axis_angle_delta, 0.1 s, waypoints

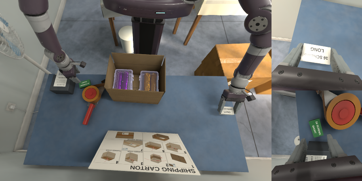R 411 -369 126, 1 -1 -100, 94 35 1, 56. L 478 529 78, 69 5 -72, 8 -100 0, 74. Base. Camera 699 46 825, -34 -7 -94, -15 99 -2

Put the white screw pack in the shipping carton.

right rotation: -0.86 -0.45 0.25 0.2
left rotation: -0.29 0.71 0.64 0.1; gripper: 7.1
base: -2.3 -4.1 4.0
